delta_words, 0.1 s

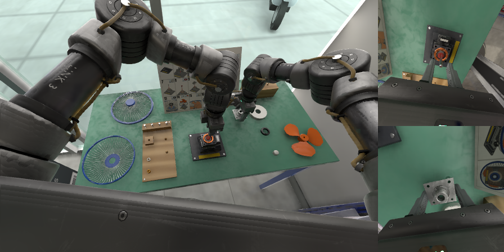R 264 647 481, 0 100 0, -15 0 99, 64. L 87 542 324, 0 100 0, 15 0 -99, 29. Camera 697, 0 85 53, 100 0 0

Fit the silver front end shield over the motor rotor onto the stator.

R left 12 up 40 near 11 tipaway 0 close 10 L left 3 up 18 near 1 tipaway 0
